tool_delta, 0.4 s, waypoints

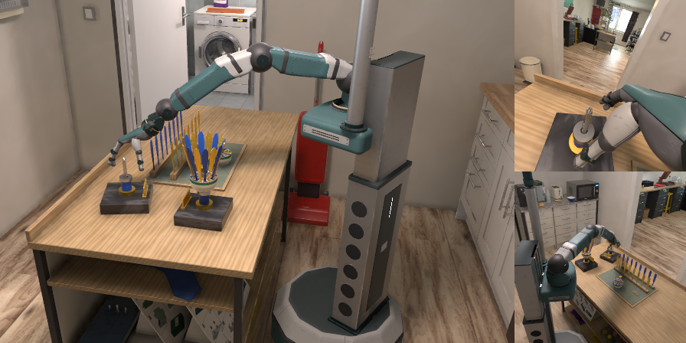R -426 745 1523, -13 91 -40, -95 0 32, 96, tips 15 -12 123, 23 104 125, 6 101 127. Base. Camera 882, 1 45 90, 100 -3 0

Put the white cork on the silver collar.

R498499495500500500500t500499500i500501500m500506499 B500500500
